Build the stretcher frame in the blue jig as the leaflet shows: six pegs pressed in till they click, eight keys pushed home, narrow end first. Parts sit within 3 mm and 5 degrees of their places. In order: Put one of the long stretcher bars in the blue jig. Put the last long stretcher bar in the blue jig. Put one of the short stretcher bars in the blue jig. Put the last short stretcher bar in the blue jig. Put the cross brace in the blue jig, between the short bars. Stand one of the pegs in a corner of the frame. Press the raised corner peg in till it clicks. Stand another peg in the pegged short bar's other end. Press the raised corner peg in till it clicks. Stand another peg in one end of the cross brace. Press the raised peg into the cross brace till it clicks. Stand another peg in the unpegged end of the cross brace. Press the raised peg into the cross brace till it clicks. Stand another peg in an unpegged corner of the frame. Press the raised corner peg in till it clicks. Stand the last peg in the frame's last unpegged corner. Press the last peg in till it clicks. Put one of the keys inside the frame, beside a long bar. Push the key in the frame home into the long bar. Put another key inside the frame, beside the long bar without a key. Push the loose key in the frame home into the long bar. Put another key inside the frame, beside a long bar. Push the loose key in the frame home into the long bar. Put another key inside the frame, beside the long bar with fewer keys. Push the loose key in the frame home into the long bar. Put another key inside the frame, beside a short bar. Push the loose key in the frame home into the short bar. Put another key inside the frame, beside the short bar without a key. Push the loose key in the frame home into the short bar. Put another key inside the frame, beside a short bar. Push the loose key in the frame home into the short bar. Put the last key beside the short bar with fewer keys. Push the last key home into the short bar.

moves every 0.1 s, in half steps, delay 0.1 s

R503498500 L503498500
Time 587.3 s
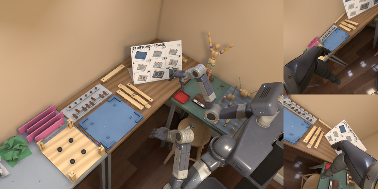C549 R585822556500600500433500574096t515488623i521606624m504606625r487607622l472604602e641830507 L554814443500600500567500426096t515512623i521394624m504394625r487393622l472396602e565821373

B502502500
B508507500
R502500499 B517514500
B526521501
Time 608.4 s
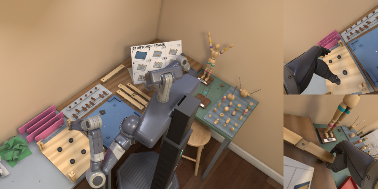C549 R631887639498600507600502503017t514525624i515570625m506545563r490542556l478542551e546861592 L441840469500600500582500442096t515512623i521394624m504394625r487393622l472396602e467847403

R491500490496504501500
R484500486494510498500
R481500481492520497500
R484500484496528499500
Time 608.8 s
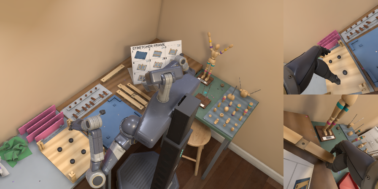C549 R628887637499600504600501497017t514525624i515570625m506545563r490542556l478542551e544861590 L441840469500600500582500442096t515512623i521394624m504394625r487393622l472396602e467847403

R491500488502534501500e489488507
R492500487504536499500e491488507
R486500485503536499500e491492501
R476502479503536499500e487496495
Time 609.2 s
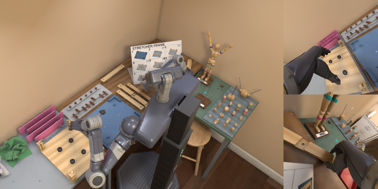C549 R626888634501600505596501471017t514525624i515570625m506545563r490542556l478542551e542859591 L441840469500600500582500442096t515512623i521394624m504394625r487393622l472396602e467847403

R464502470500536500500
R455500465497534501500
R452500462497528501500
R450500461495522502500
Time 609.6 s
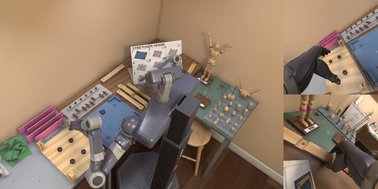C549 R618888629502600505587501450017t514525624i515570625m506545563r490542556l478542551e538859589 L441840469500600500582500442096t515512623i521394624m504394625r487393622l472396602e467847403

R450500461494520504500
R450500461494518506500
R450502461494516506500e464484481
R451500464494514506500e450466485
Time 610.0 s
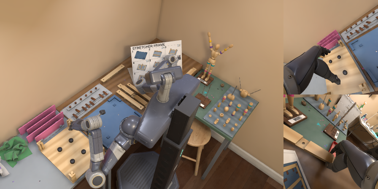C549 R605888619501600501576500436017t514525624i515570625m506545563r490542556l478542551e532860583 L441840469500600500582500442096t515512623i521394624m504394625r487393622l472396602e467847403

R453500464494512506500e447456488
R458500468494510506500e455460488
R467500473494508504500e465464490
R482504485e479480493
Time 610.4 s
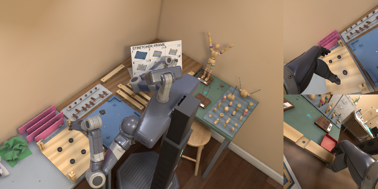C549 R595888612497600498571501429017t515525624i515570625m506545563r490542556l478542551e522852580 L441840469500600500582500442096t515512623i521394624m504394625r487393622l472396602e467847403

R494508494
hold
R502502501499500502500
hold
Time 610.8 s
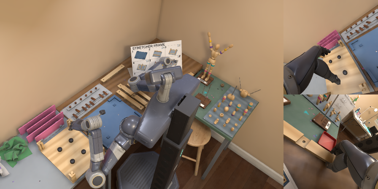C549 R593889610496600497570500428017t515525624i515570625m506545563r490542556l478542551e519850578 L441840469500600500582500442096t515512623i521394624m504394625r487393622l472396602e467847403

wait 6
Rt501513497i502487497
Rt499500500i500499500
Rt500498500i500501500
Rt500498500i500503500
Rt500497500i500504500
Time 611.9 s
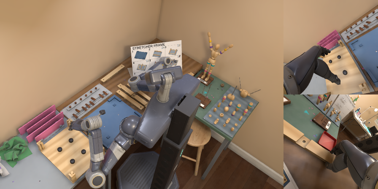C549 R593889610496600497570501428020t514523624i514572625m506545563r490542556l478542551e519850579 L441840469500600500582500442096t515512623i521394624m504394625r487393622l472396602e467847403

Rt500491500i500508500m500499503r500499502l500499501
Rt500490500m500499506r500497503l501497503
Rm500500507r500498506l500499504
Rt501497500m500500506r500499504l500499503
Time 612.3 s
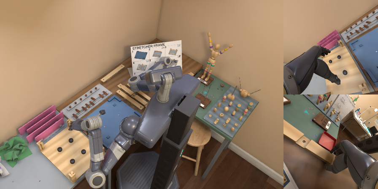C549 R593889610496600496570500428028t514518624i514578625m506544564r490542557l478541551e519850579 L441840469500600500582500442096t515512623i521394624m504394625r487393622l472396602e467847403

Rm500500506r500500503l500501504
Rr500500502l501499504
R502500501r500500502l501499504
Ri501501500r500500502
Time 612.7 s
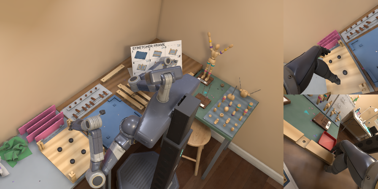C549 R593889610496600496570500428034t515513624i514580625m506544573r490540562l478540556e519850579 L441840469500600500582500442096t515512623i521394624m504394625r487393622l472396602e467847403

Rr500500502
R500500500r500500502
hold
R501494498
R503484499
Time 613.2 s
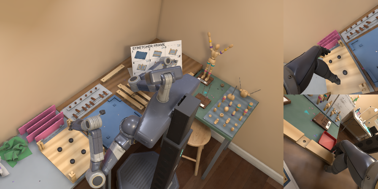C549 R593889610496600496570500428035t515513624i515581625m506544574r490540566l479539559e519850579 L441840469500600500582500442096t515512623i521394624m504394625r487393622l472396602e467847403

R502478501
R499474504501500498500e492480506
R494460511498496493500e481462506
R486438521498494489500e478458503
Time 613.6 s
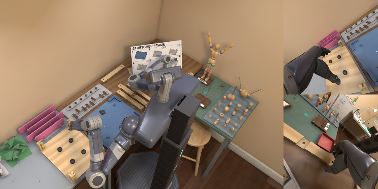C549 R593885611496600497570500429035t515513624i515581625m506544574r490540566l479539559e519847580 L441840469500600500582500442096t515512623i521394624m504394625r487393622l472396602e467847403

R476422532498492482500e480466497
R467416539495488477500e475456493
R466420543496486475500e476460489
R465428545498486476500e486478491
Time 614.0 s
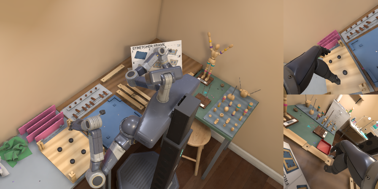C549 R587867619512599494575487435035t515513624i515581625m506544574r490540566l479539559e514838580 L441840469500600500582500442096t515512623i521394624m504394625r487393622l472396602e467847403

R471444539497488478500e494494494
R480464527499490485500e497498497
R488482515501494492500e497498497
hold
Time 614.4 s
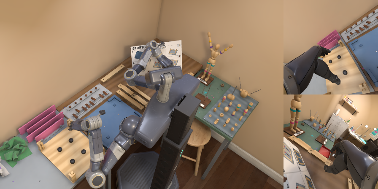C549 R582856626526596495577476441035t515513624i515581625m506544574r490540566l479539559e512835578 L441840469500600500582500442096t515512623i521394624m504394625r487393622l472396602e467847403

hold
R503500499500500500500
hold
B496502497
B485508490
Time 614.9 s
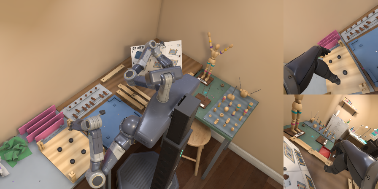C549 R582856626527596495577475441035t515513624i515581625m506544574r490540566l479539559e511835578 L441840469500600500582500442096t515512623i521394624m504394625r487393622l472396602e467847403

B472516481
B463522475
B461523473
B467519478
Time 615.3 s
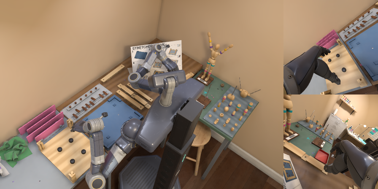C549 R594856614527596493574475438035t515513624i515581625m506544574r490540566l479539559e521835569 L446840465500600500579500438096t515512623i521394624m504394625r487393622l472396602e468847396

B480511487
hold
hold
hold
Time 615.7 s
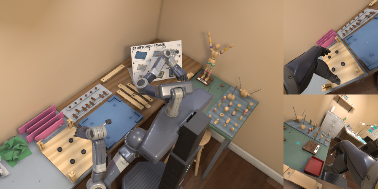C549 R605855600526596493571476434035t515513624i515581625m506544574r490540566l479539559e530835560 L450840457500600501576500435096t515512623i521394624m504394625r487393622l472396602e469847391

hold
hold
R506496493
hold
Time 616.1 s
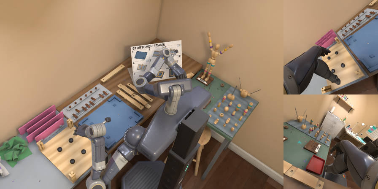C549 R604856603527596492571475434035t515513624i515581625m506544574r490540566l479539559e529835561 L449840459500600500576500435096t515512623i521394624m504394625r487393622l472396602e468847391

hold
hold
hold
hold
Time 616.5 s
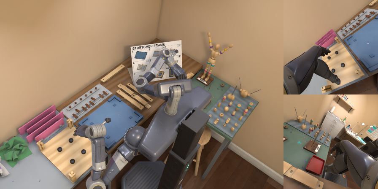C549 R604856603527596492571475434035t515513624i515581625m506544574r490540566l479539559e530835561 L449840459500600500576500435096t515512623i521394624m504394625r487393622l472396602e469847391

R504498501502500500500
R504498507503498503500e505502505
R507496514507496506500e510508509
R510496519508494508500e514510512
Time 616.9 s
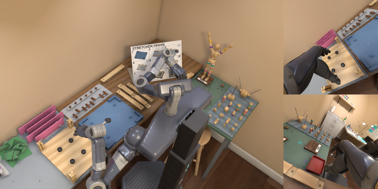C549 R604855603526596494572476434035t515513624i515581625m506544574r490540566l479539559e530835562 L449840459500600500576500435096t515512623i521394624m504394625r487393622l472396602e469847391

R512492526510492509500e517510515
R513490532514488510500e520512517
R514486536516484510500e524516518
R514482543518480511500e530518522
